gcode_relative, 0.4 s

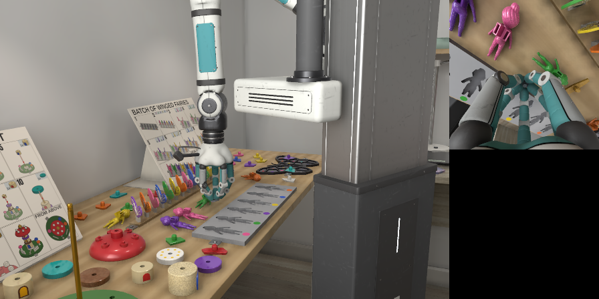R 271 208 45, 1 0 -100, 30 -95 0, 14, tips 0 -15 147, 14 -5 147, 7 12 147, -10 14 147, -10 -3 145. Base. Camera -652 801 407, 81 -55 -21, -57 -82 -2

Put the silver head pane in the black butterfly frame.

G91 G1 X45.9 Y-89.0 Z8.9 A0.0 B0.0 C17.3 S0.0
M100 (thumb) 0.0 2.0 -0.8
M100 (index) -2.8 0.8 -2.2
M100 (middle) -1.1 -1.6 -1.8
M100 (ring) 1.6 -1.7 -2.2
M100 (little) 2.2 0.9 -2.1
